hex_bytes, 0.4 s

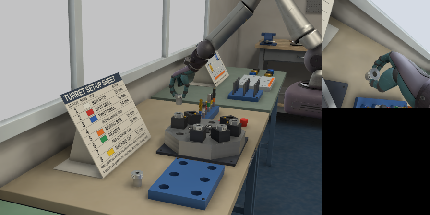R 89 437 1754, 0 100 0, -82 0 57, 29, tips 15 24 124, 24 68 125, 6 69 125, -10 42 56, -22 41 51. Base. Camera 590, 1 27 96, 100 -2 0

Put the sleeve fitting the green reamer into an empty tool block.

ADB46E7147F27FA602D91800800800800800800800800800800800800800800800800800800
